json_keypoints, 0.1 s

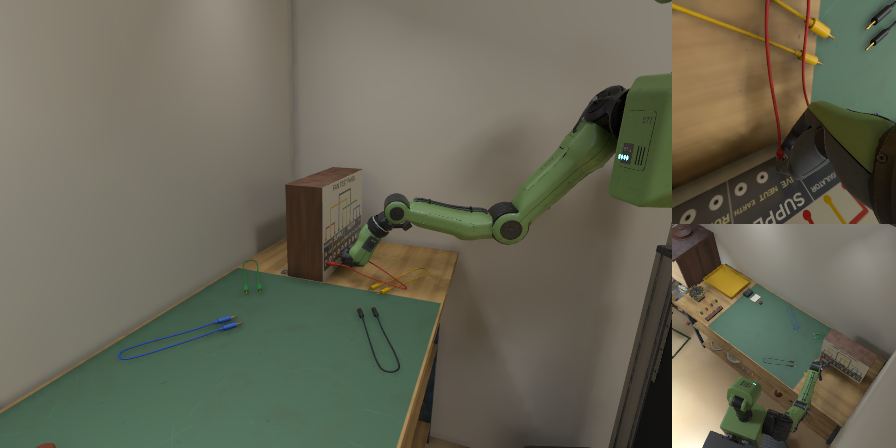R 684 -303 53, 62 -67 -40, 23 65 -72, 0, tips 11 36 124, 16 56 125, 7 45 63, -10 43 56. Base. Camera 673 808 478, 3 -96 -28, -100 -4 1
{"arm": {"points": [608.9, -222.3, 101.5, 681.5, -309.1, 60.3, 686.2, -296.0, 45.9], "thumb": [11.0, 35.7, 124.0], "index": [16.1, 55.8, 125.3], "middle": [6.7, 45.4, 62.8], "ring": [-10.1, 43.0, 55.7]}, "base": [0.0, 0.0, 0.000]}

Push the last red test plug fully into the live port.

{"arm": {"points": [611.5, -222.8, 101.4, 684.1, -309.6, 60.1, 688.7, -296.5, 45.7], "thumb": [13.5, 52.2, 118.5], "index": [18.6, 40.3, 119.3], "middle": [6.6, 45.4, 62.7], "ring": [-10.2, 43.0, 55.6]}}
